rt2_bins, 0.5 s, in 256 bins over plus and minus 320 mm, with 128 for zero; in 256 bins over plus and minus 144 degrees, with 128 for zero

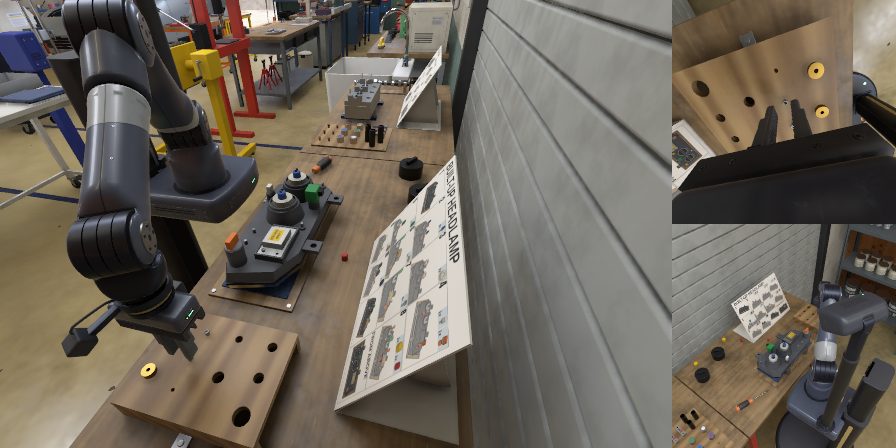R 333 -500 958, 0 0 -100, -100 3 0, 22. Base. Camera 649 -701 1417, -20 76 -63, 97 23 -3

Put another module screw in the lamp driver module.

0 128 128 116 128 128 128 255 128 128 128
